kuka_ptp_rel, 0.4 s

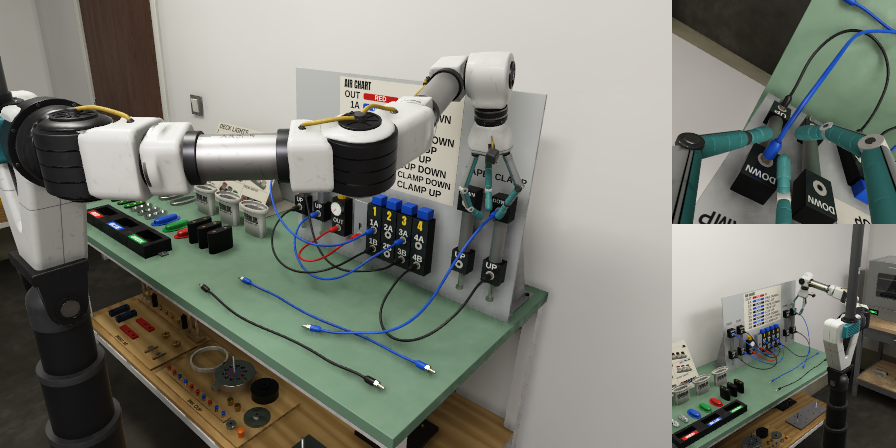R joints 92 53 -78 70 82 -89 -75, 711 -491 292, 24 1 -97, -2 100 0, 28, tips 0 -21 200, 18 10 200, -18 10 200. Torso joints 494. Base. Camera -223 -933 668, 67 63 -38, 69 -72 1

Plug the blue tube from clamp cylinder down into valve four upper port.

PTP_REL {A1 -1.22, A2 9.52, A3 2.27, A4 14.38, A5 5.33, A6 -0.44, A7 -4.91}
GRIP(29.9)
SET_torso({t1 2.5})
